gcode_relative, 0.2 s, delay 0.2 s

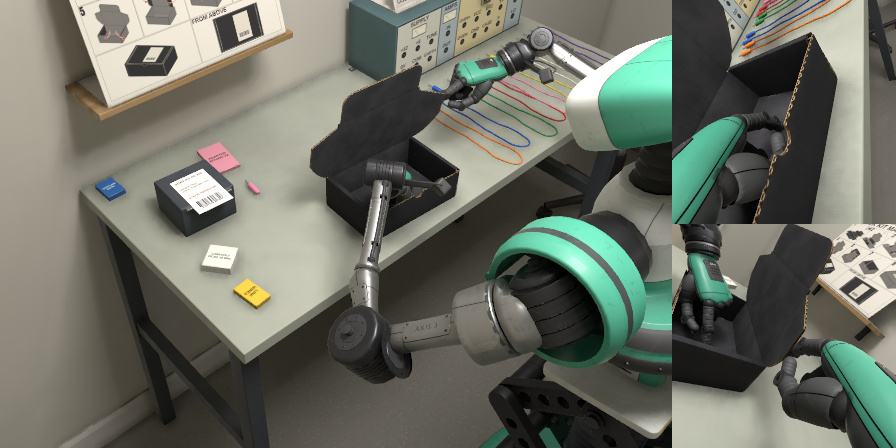R 567 -235 961, 20 35 -92, 47 78 40, 0, tips 33 78 94, 28 110 121, 5 40 64, -10 37 59, -22 37 54. L 513 -4 854, 4 -4 -100, -55 83 -6, 0, tips 32 -79 94, 30 -115 119, 5 -40 64, -10 -38 59, -22 -37 55. Base. Camera -211 848 1862, 53 -50 -68, -69 -73 0

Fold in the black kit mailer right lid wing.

T1 G91 G1 X-12.6 Y24.2 Z2.3 A-1.0 B0.7 C-5.3 S0.0
T2 G91 G1 X-0.4 Y-0.4 Z-0.1 A0.1 B-0.1 C-0.2 S0.0
